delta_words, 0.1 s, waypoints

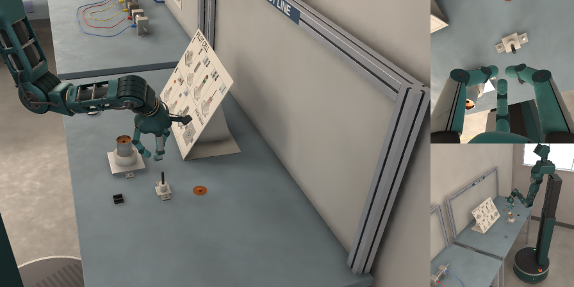R -141 772 1033, -1 100 1, -55 0 -84, 15, tips 0 -16 151, 13 7 150, -15 8 150. Base. Camera 887, 2 58 82, 100 -4 0

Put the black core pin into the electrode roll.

R right 24 down 10 near 23 tipaway 0 open 7t500497502i504502502m497501502 B500500500
